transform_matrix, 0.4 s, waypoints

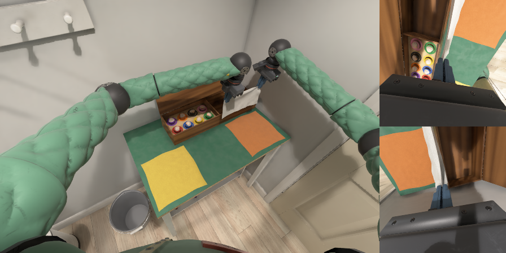R 915 -352 238, 12 8 -99, 84 53 14, 2. L 797 -163 236, 11 8 -99, -84 -52 -14, 2. Base. Head 2 50. Camera 144 -4 812, 63 3 -77, 3 -100 0
right matrix: -0.532 0.839 0.117 0.915 0.847 0.526 0.080 -0.352 0.006 0.142 -0.990 0.238; gripper: 0.002
left matrix: 0.528 -0.842 0.112 0.797 -0.849 -0.523 0.077 -0.163 -0.006 -0.136 -0.991 0.236; gripper: 0.002
base: 0.000 0.000 0.000
head: 0.035 0.872

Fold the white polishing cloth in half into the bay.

right matrix: -0.527 0.819 0.226 1.004 0.850 0.509 0.136 -0.331 -0.004 0.264 -0.965 0.237; gripper: 0.000
left matrix: 0.528 -0.820 0.221 0.887 -0.849 -0.510 0.138 -0.142 0.000 -0.260 -0.966 0.236; gripper: 0.001
base: 0.000 0.000 -0.001
